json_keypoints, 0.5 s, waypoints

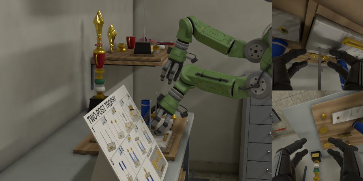R 499 -290 956, 33 -7 -94, 21 98 0, 58, tips 18 -37 147, 18 36 147, -18 36 147, -18 -37 147. L 533 43 815, 58 21 -79, -35 94 -1, 56, tips 18 36 133, 18 -36 135, -18 -35 134, -18 35 134. Base. Camera 282 1584 1270, 19 -96 -19, -98 -19 0
{"right": {"points": [459.5, -281.2, 1068.8, 491.3, -327.9, 956.1, 507.5, -252.0, 956.0], "thumb": [18.4, -37.2, 146.7], "index": [18.4, 36.5, 146.8], "middle": [-18.4, 36.5, 146.8], "ring": [-18.4, -36.7, 146.8]}, "left": {"points": [462.9, 18.2, 909.8, 519.6, 78.3, 814.9, 545.8, 7.2, 815.8], "thumb": [18.2, 36.0, 133.3], "index": [18.4, -35.7, 134.5], "middle": [-18.4, -34.7, 134.5], "ring": [-18.4, 34.5, 134.4]}, "base": [0.0, 0.0, 0.000]}

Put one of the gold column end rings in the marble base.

{"right": {"points": [459.5, -280.6, 1069.1, 491.3, -327.6, 956.4, 507.6, -251.0, 956.2], "thumb": [18.4, -37.3, 146.7], "index": [18.4, 37.5, 146.8], "middle": [-18.4, 37.5, 146.8], "ring": [-18.4, -36.6, 146.8]}, "left": {"points": [453.2, 17.8, 962.6, 508.4, 71.4, 863.4, 529.4, 0.3, 864.3], "thumb": [18.7, 35.5, 134.8], "index": [18.4, -35.6, 134.4], "middle": [-18.4, -34.4, 134.6], "ring": [-18.4, 34.3, 134.5]}, "base": [0.1, 0.1, 0.000]}
